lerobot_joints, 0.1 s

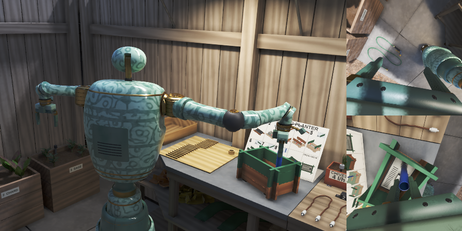R joints 102 117 -91 72 124 -114 86, 136 -755 201, -1 1 -100, -100 4 1, 24. L joints 86 15 89 120 55 122 3, 174 574 185, 0 0 -100, 0 -100 0, 110. Torso joints 328. Base. Camera -1385 -631 813, 92 25 -29, 27 -96 3
{"right_j1.pos": 102.3, "right_j2.pos": 116.6, "right_j3.pos": -91.0, "right_j4.pos": 72.3, "right_j5.pos": 124.3, "right_j6.pos": -114.3, "right_j7.pos": 86.0, "right_grip.pos": 22, "left_j1.pos": 86.5, "left_j2.pos": 15.1, "left_j3.pos": 88.7, "left_j4.pos": 120.1, "left_j5.pos": 54.6, "left_j6.pos": 122.3, "left_j7.pos": 3.1, "left_grip.pos": 100, "t1.pos": 328.5, "forward.pos": 0.0, "left.pos": 0.0, "turn_left.pos": 0.0}

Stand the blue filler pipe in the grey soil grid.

{"right_j1.pos": 103.2, "right_j2.pos": 116.8, "right_j3.pos": -93.4, "right_j4.pos": 72.3, "right_j5.pos": 123.2, "right_j6.pos": -111.8, "right_j7.pos": 84.6, "right_grip.pos": 16, "left_j1.pos": 86.5, "left_j2.pos": 15.1, "left_j3.pos": 88.7, "left_j4.pos": 120.1, "left_j5.pos": 54.6, "left_j6.pos": 122.3, "left_j7.pos": 3.1, "left_grip.pos": 100, "t1.pos": 328.5, "forward.pos": 0.0, "left.pos": 0.0, "turn_left.pos": 0.0}
